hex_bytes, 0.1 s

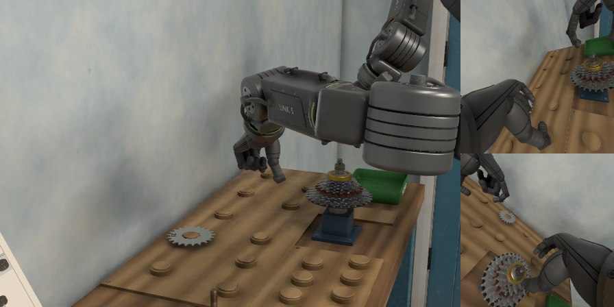R 204 313 1152, 0 100 0, -88 0 48, 48, tips 13 9 105, 20 69 105, 5 70 105, -8 34 56, -18 33 50. L 63 344 1024, 20 97 10, 40 1 -91, 27, tips 13 -12 90, 13 -66 91, 5 -37 62, -8 -34 55, -18 -33 50. Base. Camera 498, 0 28 96, 100 1 0

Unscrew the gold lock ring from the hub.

8078098047FF7F882766F80080080080080080080080080080080080080080080082A8287E87F48037F3AA5800800800800800800800800800800800800800800800800800800
